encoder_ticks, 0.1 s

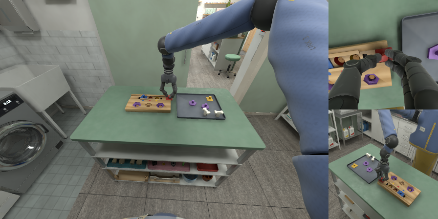R joints 116 9 -125 83 -64 29 -96, 860 10 59, -1 -2 -100, -20 -98 3, 7, tips 0 -16 176, 15 13 178, -15 15 178. Torso joints 593. Base. Camera 141 2 556, 74 4 -67, 6 -100 0
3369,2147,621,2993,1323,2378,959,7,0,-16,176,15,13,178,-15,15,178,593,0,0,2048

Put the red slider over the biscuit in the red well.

3368,2148,621,2994,1324,2377,959,0,0,-7,173,15,6,175,-15,9,176,593,0,0,2048
